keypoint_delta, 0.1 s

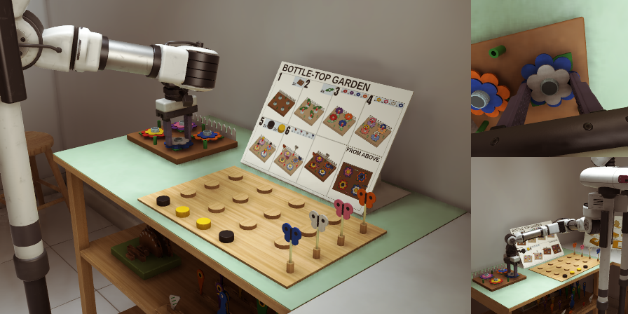R -163 555 1552, 1 100 0, -76 1 -65, 55. Base. Camera 601, 0 37 93, 100 0 0

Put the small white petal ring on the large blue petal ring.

R500502500493501494507501506 B500500500
